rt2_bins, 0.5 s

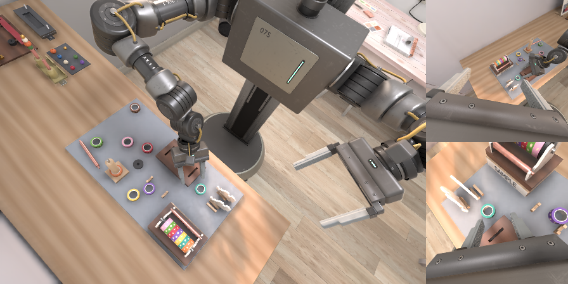R 530 16 860, 33 46 -82, 81 -58 0, 58. L 494 245 1195, 64 -42 -64, -70 -66 -27, 110. Camera 718 86 1566, -43 -12 -89, -59 79 18

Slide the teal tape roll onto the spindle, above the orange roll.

0 124 143 123 128 128 142 120 128 128 128 128 128 128 0
